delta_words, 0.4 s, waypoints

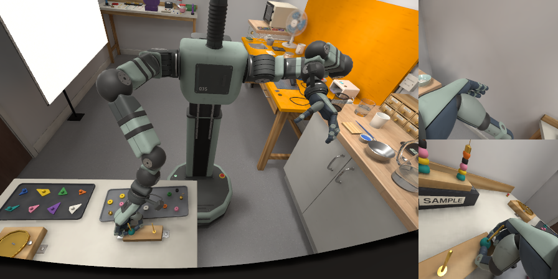R -191 664 253, 16 95 -27, -87 1 -50, 8, tips 15 24 90, 15 53 91, 5 37 57, -9 35 50. L 328 331 427, -57 52 -64, -78 -8 63, 81, tips 13 10 103, 18 -89 104, 3 -89 105, -11 -90 102. Base. Camera 682, 6 68 73, 100 -9 0

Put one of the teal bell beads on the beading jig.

R down 1 tipaway 0 open 7t499494501i499505500m500500501r500500500 L left 1 tipaway 0 B500500500
